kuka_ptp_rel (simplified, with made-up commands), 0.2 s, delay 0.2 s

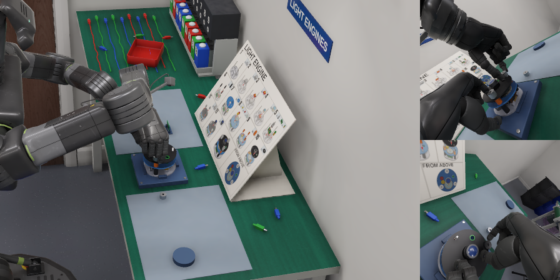R joints 125 7 -113 99 98 -102 155, 464 -58 84, 0 0 -100, 32 -95 0, 11, tips 15 28 125, 15 66 125, 6 43 69, -10 40 63, -22 40 56. L joints 52 45 -53 131 34 -46 30, 463 25 61, 36 -40 -84, -56 63 -54, 29, tips 15 -16 124, 15 -77 125, 6 -44 74, -10 -40 66, -21 -39 60. Torso joints 179. Base. Camera 164 -1469 1246, 24 76 -60, 97 -25 8

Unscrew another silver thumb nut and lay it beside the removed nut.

R: PTP_REL {A1 -0.02, A2 -0.05, A3 0.01, A4 -0.06, A5 0.00, A6 -0.03, A7 -0.02}
R: SET_middle({middle_x 0.1, middle_y -0.1, middle_z 1.5})
R: SET_ring({ring_x 0.2, ring_y -0.2, ring_z 1.3})
R: SET_little({little_x -0.2, little_y -0.1, little_z 1.1})
L: PTP_REL {A1 -0.01, A2 0.05, A3 0.01, A4 -0.02, A5 0.04, A6 0.06, A7 -0.02}
L: GRIP(26.5)
